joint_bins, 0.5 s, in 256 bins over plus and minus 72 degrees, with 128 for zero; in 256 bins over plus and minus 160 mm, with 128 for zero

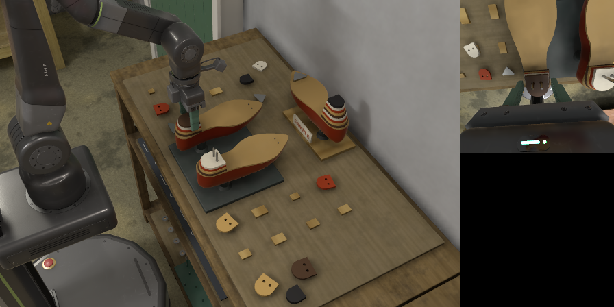R joints -3 18 106 0 56 3, 420 -45 1007, 0 0 -100, 1 -100 0, 57. Torso joints 467. Base. Camera 106 -909 1919, 29 59 -76, 90 -44 0

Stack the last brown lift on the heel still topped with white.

130 123 122 128 139 126 133 128 128 128 128
